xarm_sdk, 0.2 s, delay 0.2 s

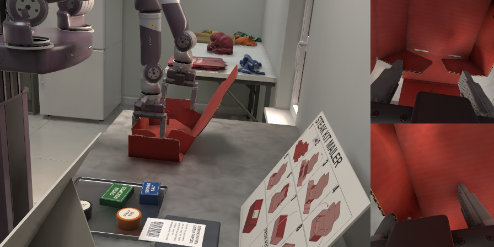R 379 -28 15, -1 0 -100, 100 -2 -1, 80. L 455 109 98, -6 0 -100, -100 2 6, 94. Base. Camera 611 -1359 526, -8 94 -32, 99 11 6
right.set_servo_cartesian([379.2, -27.9, 15.0, -179.6, -0.2, 88.6])
right.set_gripper_position(723)
left.set_servo_cartesian([454.6, 109.5, 97.8, 176.4, 0.1, -90.9])
left.set_gripper_position(850)
base.move(0.0, 0.0, 0.0)

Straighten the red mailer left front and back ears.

right.set_servo_cartesian([379.1, -27.8, 6.5, -177.5, -0.1, 88.8])
left.set_servo_cartesian([432.1, 109.3, 84.1, 172.4, 0.3, -90.9])
left.set_gripper_position(796)
base.move(0.1, 0.1, 0.0)
